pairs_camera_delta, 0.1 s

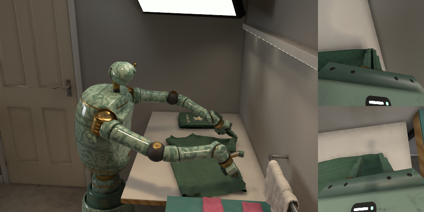R 405 365 1479, 62 74 27, 4 32 -95, 46. L 488 195 1956, 77 59 23, 53 -40 -74, 4. Base. Camera 1708, -1 -94 -33

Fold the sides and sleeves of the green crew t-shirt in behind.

R: position x=+1 y=+1 z=+1 rotation rx=+0.0 ry=+0.1 rz=+0.0 | L: position x=+0 y=+0 z=+0 rotation rx=+0.0 ry=+0.0 rz=+0.0 grip=-4 | base forward=+0 left=+0 turn_left=+0.0
